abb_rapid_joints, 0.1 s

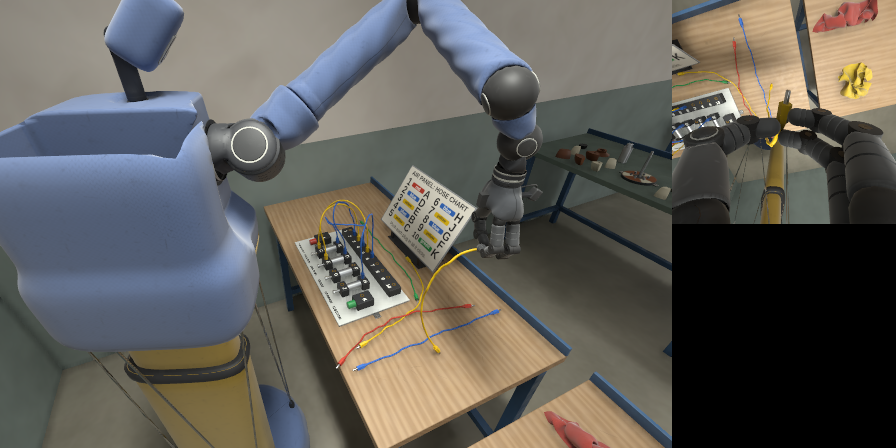R joints -36 134 -127 121 65 25 -97, -125 -782 1344, 0 1 -100, -100 -5 0, 2, tips 0 -16 160, 15 13 160, -15 3 161. Torso joints 923. Base. Camera -723 -418 1847, 82 -2 -57, -4 -100 -2
MoveAbsJ [-36.5,134.3,-127.4,121.3,65.3,25.5,-97.5], vmax, fine, tool0;
g_MoveTo 1.9;
Set_thumb [0.0,-16.1,159.5];
Set_index [15.2,13.3,159.6];
Set_middle [-15.2,3.5,161.2];
Set_torso [923.3];
Set_base [0.0,0.0,0.0];

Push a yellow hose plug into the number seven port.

MoveAbsJ [-37.7,132.2,-120.6,118.1,62.4,21.5,-98.4], vmax, fine, tool0;
g_MoveTo 0.0;
Set_thumb [0.0,-6.6,153.5];
Set_index [15.2,6.8,157.0];
Set_middle [-15.2,-4.0,156.3];
